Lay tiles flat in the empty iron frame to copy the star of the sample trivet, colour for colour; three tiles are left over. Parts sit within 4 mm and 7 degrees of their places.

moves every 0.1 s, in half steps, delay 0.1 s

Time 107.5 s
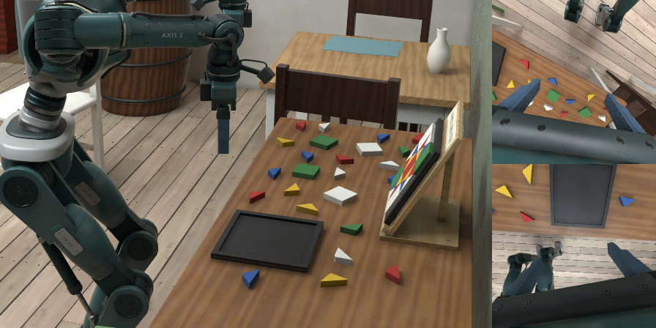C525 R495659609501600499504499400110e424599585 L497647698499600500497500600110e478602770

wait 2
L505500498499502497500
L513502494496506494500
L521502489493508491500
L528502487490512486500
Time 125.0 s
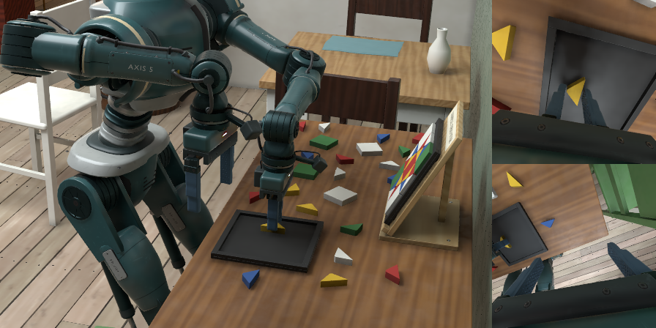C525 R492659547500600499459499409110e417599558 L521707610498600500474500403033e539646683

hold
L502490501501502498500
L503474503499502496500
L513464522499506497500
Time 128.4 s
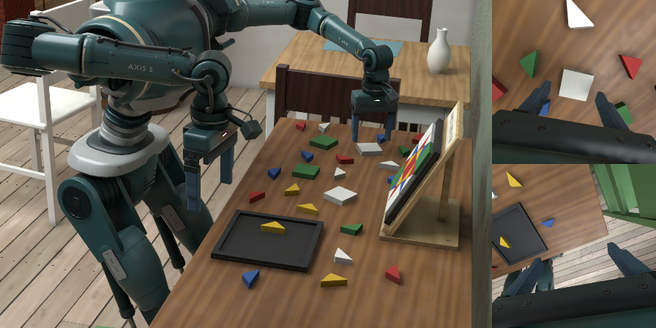C525 R492659547500600499459499409110e417599558 L587704721500600500401500487072e544635780

L496526499
L496522499
L498514499500500500481
L500508500
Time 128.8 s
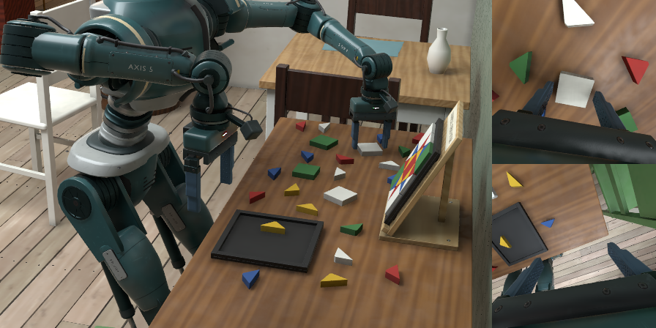C525 R492659547500600499459499409110e417599558 L587709720499600500401499487065e544636780

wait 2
L500500500
L500498500
L500492500
L499476497
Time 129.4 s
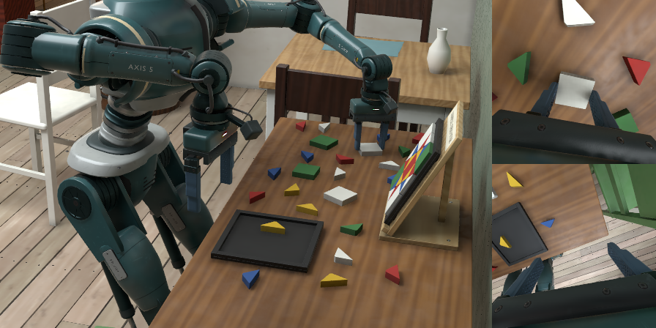C525 R492659547500600499459499409110e417599558 L587710720499600500401499487054e544637779

L495460490e502484501
L483452460500504500500e510482491
L467454426500508500500e524488470
L456472399500510500500e536496447
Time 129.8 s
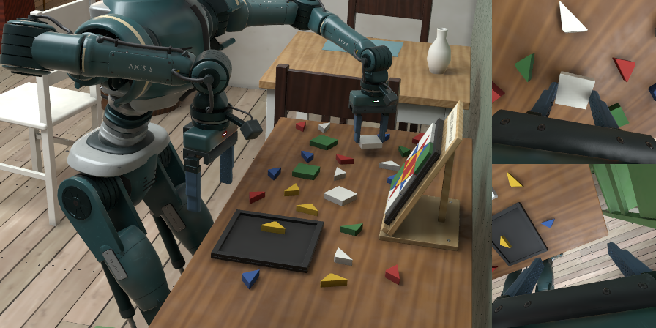C525 R492659547500600499459499409110e417599558 L585702717500600500401500488054e545634779

L449488388500510500500e539508433
L446498385500512500500e540510425
L447500383500512500500
L447500383500512500500
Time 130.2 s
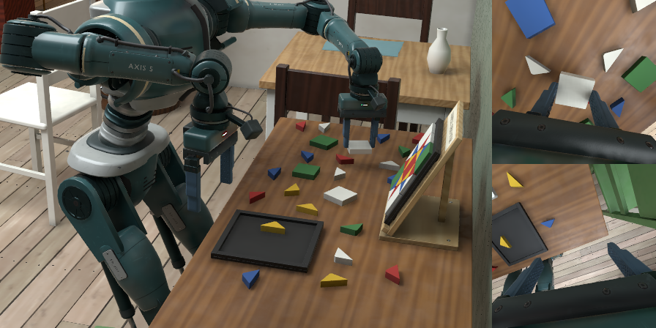C525 R492659547500600499459499409110e417599558 L574699694500600501400500496054e553635765

L447498383497512501500
L446500385497512501500
L447500383498512499500
L447500383500512500500
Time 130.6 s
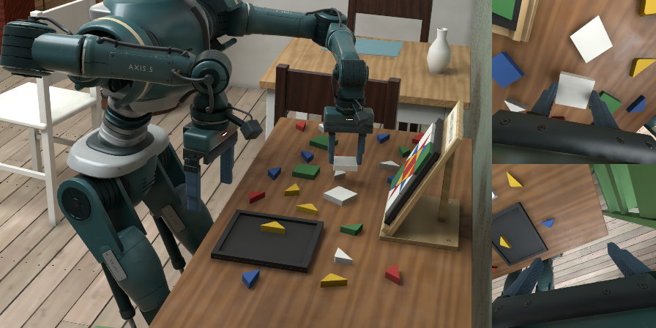C525 R492659547500600499459499409110e417599558 L563698669499600500400499505054e559637744

L446500385500512500500
L446500385498512499500
L446500385498512499500
L446500385498512499500
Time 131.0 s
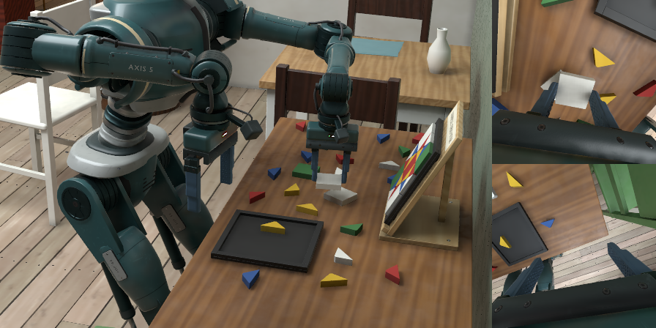C525 R492659547500600499459499409110e417599558 L551698644500600501401500514054e559639719

L448502385498512499500
L450504391500510500500
L454508403500510500500
L469516432
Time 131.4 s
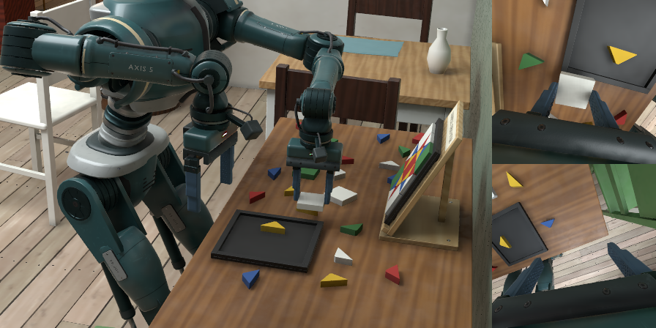C525 R492659547500600499459499409110e417599558 L540699620499600501403499522054e550639694

L484520462498504499500
L497514486
hold
hold
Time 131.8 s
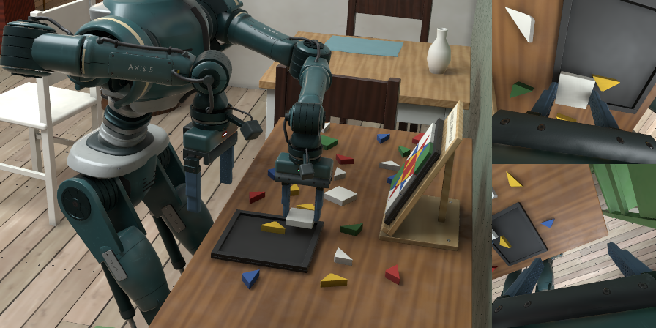C525 R492659547500600499459499409110e417599558 L535702610500600501403499526054e542641684

L500500500
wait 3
L501502498
L503504499
L503508499
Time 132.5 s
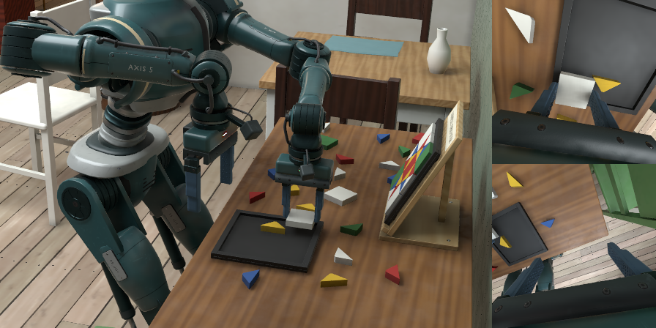C525 R492659547500600499459499409110e417600558 L535702610500600500403499526054e542641684

L503508499
L500506500
L500506500498500499500
L500506500
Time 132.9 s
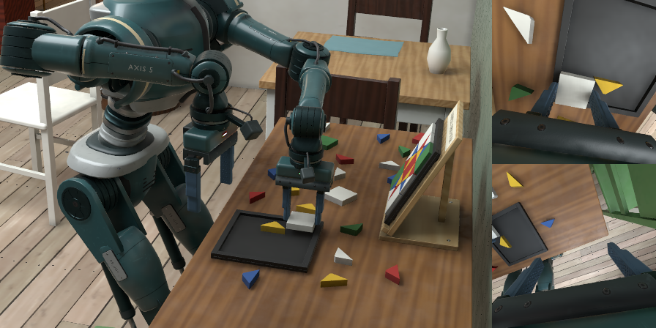C525 R492659547500600499459499409110e417600558 L536704609500600500403499526054e542641684

L500506500
L500508500
L500510500
L500510500
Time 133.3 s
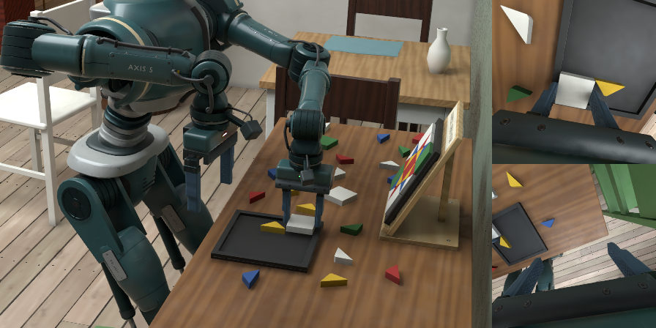C525 R492659547500600499459499409110e417600558 L536706610500600500403500526054e542642684

L500510500
L500508500
hold
L500500500
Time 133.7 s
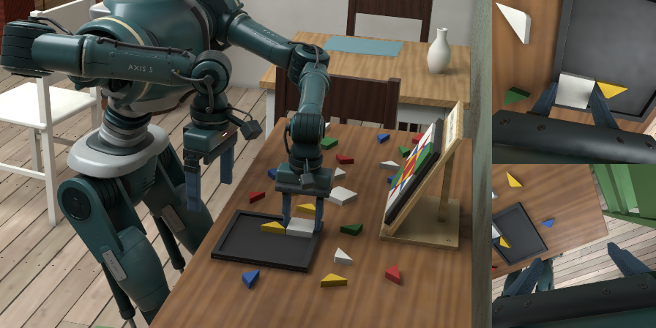C525 R492659547500600499459499409110e417600558 L536707610500600500403500526054e542643684

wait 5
L500500500500500500510
L498500499500500500507
hold
hold
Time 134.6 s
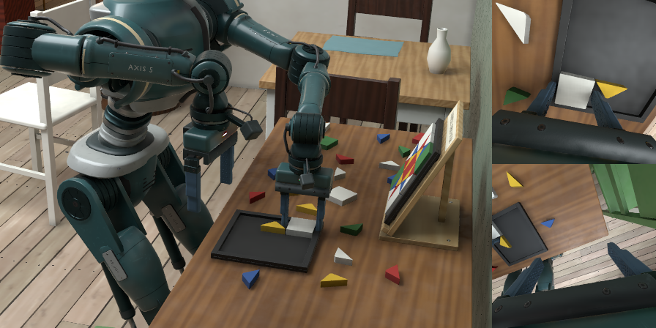C525 R492659547500600499459499409110e417600558 L536707610500600500403500526061e542643684

L499498502
L501482503
L507464511
L519458541500502500500
L534464576502506501500
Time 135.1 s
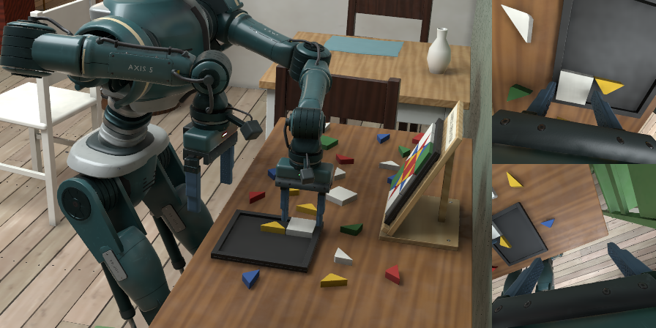C525 R492659547500600499459499409110e417600558 L535705610500600500403500526061e543641685

L546480602502508501500
L549492611500510500485
L550498616500510500500
L552500616502510501500
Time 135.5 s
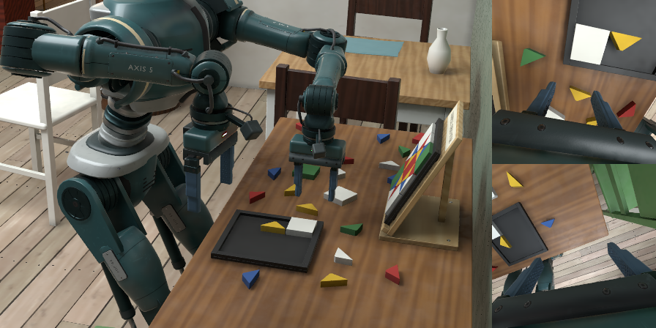C525 R492659547500600499459499409110e417600558 L543699627500600500405500530061e555638704

L552502616502510501500
L552502616502510501500
L552500616502510501500
L552500615502508501500
